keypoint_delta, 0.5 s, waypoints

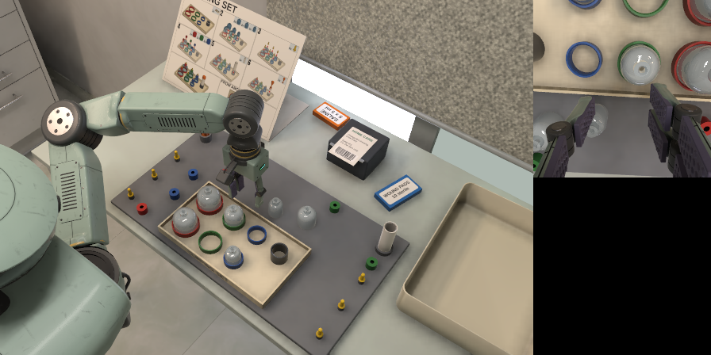R -41 925 717, 0 100 0, -81 0 58, 51. Base. Camera 1044, 0 77 64, 100 0 0

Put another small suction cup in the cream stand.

R566524521496500504504500499 B500500500
